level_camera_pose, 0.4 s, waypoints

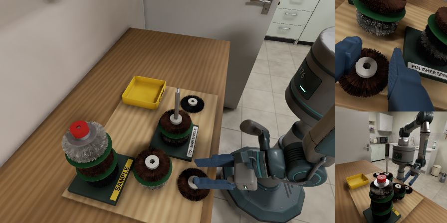R 100 516 264, -85 47 23, 25 -2 97, 43. Camera 1443, 1 74 67, 100 -1 0
R525629316415547523525498597043

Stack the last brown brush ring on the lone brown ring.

R519610348415547523525498597043
